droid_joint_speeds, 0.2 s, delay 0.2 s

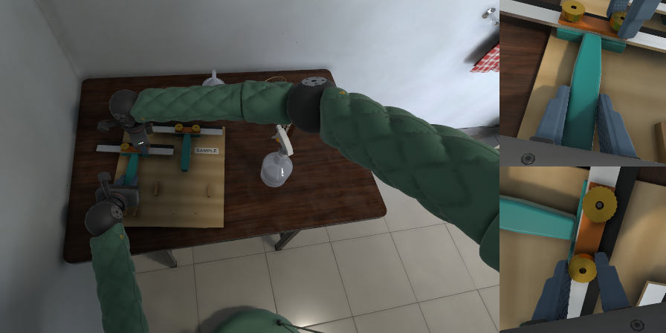R joints 59 12 -88 57 -114 70 -35, 873 6 51, -1 0 -100, 99 -12 -1, 26. L joints 5 3 -10 86 -148 41 -36, 795 91 29, 69 -43 -58, -53 -85 0, 28. Torso joints 927. Base. Camera 307 61 906, 34 -34 -88, -53 -84 12

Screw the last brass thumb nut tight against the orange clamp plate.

[-0.11, -0.02, 0.24, -0.03, -0.14, 0.10, 2.07, 1.00, 0.00, 0.00, 0.00, 0.00, 0.00, 0.00, 0.00, 1.00, 0.000, 0.000, 0.000, 0.00]
